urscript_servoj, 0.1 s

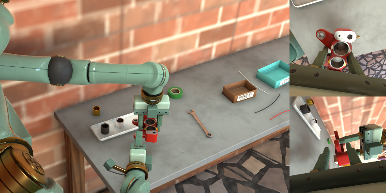R joints 39 28 -67 88 -138 -13 -83, 525 17 127, 58 81 1, -1 -1 100, 42. L joints 73 1 -60 49 93 -117 -39, 587 49 131, 0 0 -100, 87 -49 0, 48. Torso joints 356. Camera -77 -835 1071, 47 65 -59, 83 -55 6
servoj([0.6788, 0.4964, -1.1750, 1.5342, -2.4150, -0.2286, -1.4562]) # right
rq_move(158) # right
servoj([1.2828, 0.0109, -1.0521, 0.8627, 1.6231, -2.0448, -0.6802]) # left
rq_move(144) # left
set_torso([0.356])

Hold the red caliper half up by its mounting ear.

servoj([0.6961, 0.4614, -1.1804, 1.4978, -2.4147, -0.2224, -1.4575]) # right
servoj([1.2838, 0.0115, -1.0517, 0.8665, 1.6256, -2.0483, -0.6768]) # left
rq_move(236) # left
